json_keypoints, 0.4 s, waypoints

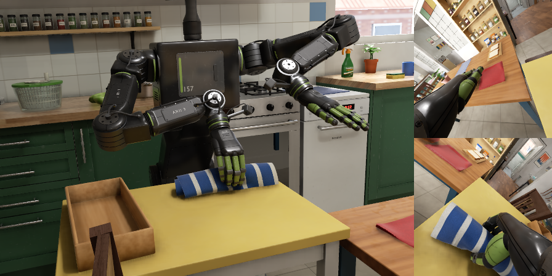R 404 -11 26, 0 1 -100, 100 2 0, 51, tips 18 9 124, 21 76 126, 4 75 126, -13 73 122, -28 71 109. L 502 216 131, 20 8 -98, -89 -41 -21, 29, tips 56 -104 74, 27 -144 97, 4 -153 102, -18 -145 97, -40 -120 89. Base. Camera 1360 -377 395, -93 29 -24, 31 95 -5
{"right": {"points": [404.3, -11.8, 146.2, 368.5, -11.9, 26.3, 439.6, -10.3, 26.2], "thumb": [18.3, 9.2, 124.5], "index": [21.0, 75.7, 125.6], "middle": [3.6, 74.9, 125.5], "ring": [-12.5, 73.5, 121.9], "little": [-27.6, 71.3, 109.2]}, "left": {"points": [477.8, 206.7, 248.6, 479.7, 206.0, 126.1, 523.5, 226.1, 136.6], "thumb": [55.5, -104.0, 74.4], "index": [26.8, -143.7, 97.1], "middle": [4.0, -153.2, 102.0], "ring": [-18.0, -144.5, 97.2], "little": [-39.6, -120.3, 88.5]}, "base": [0.0, 0.0, 0.000]}

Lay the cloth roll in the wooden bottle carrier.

{"right": {"points": [405.2, -14.3, 157.5, 376.6, -13.8, 37.6, 433.1, -13.5, 37.4], "thumb": [18.2, 47.5, 116.0], "index": [20.4, 53.2, 120.6], "middle": [4.4, 59.8, 121.5], "ring": [-12.5, 68.3, 120.8], "little": [-27.7, 66.8, 109.3]}, "left": {"points": [477.6, 206.8, 248.6, 479.6, 206.1, 126.1, 523.3, 226.1, 136.6], "thumb": [55.4, -103.7, 74.3], "index": [26.9, -143.7, 97.1], "middle": [4.0, -153.3, 101.9], "ring": [-18.0, -144.6, 97.1], "little": [-40.2, -122.7, 85.2]}, "base": [-0.1, 0.0, 0.000]}
